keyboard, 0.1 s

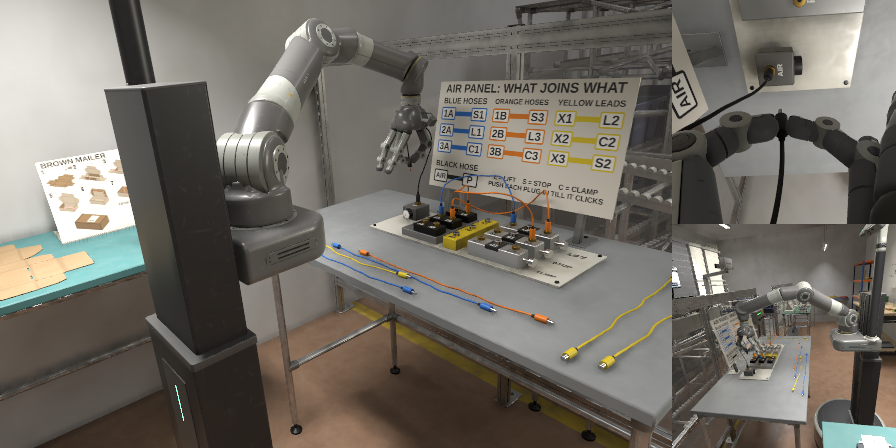R 205 328 1497, -4 100 5, -85 -1 -52, 6, tips 0 -17 158, 30 108 170, 0 12 161, -30 95 176. Base. Camera 521, -3 32 95, 100 8 0

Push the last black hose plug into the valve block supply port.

> d5 r11 s14 i1 e1 x6
